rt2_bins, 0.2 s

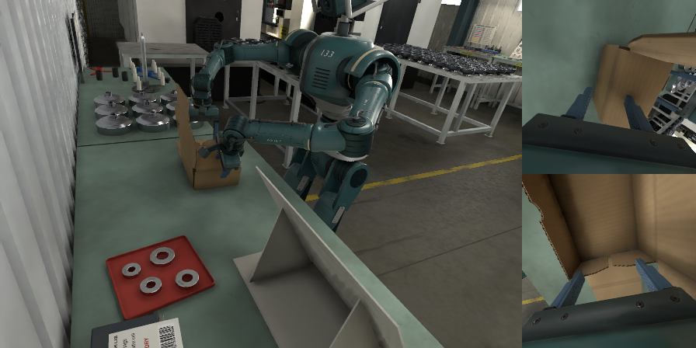R 484 -136 940, 1 1 -100, 100 -5 1, 92. L 494 119 953, -2 -57 -82, -4 -82 57, 58. Base. Camera 810 992 1454, -41 -77 -49, -90 42 9

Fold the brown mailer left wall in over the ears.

0 128 128 128 128 128 128 42 127 113 129 128 127 128 130 128 128 128
